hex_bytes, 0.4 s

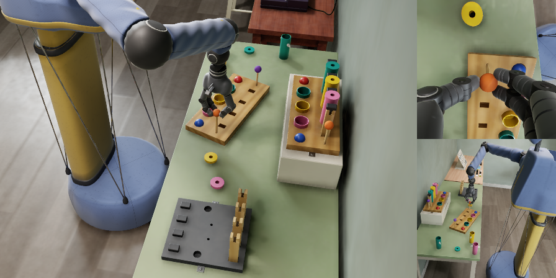R 40 1215 1375, 1 100 2, -86 0 51, 19, tips 0 -21 176, 15 20 177, -15 20 178. Base. Camera 1353, 0 70 71, 100 -1 0

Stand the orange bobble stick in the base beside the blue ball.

7FE7FD81E800800800F7C80070E8608008AD8408008BF84A800800800
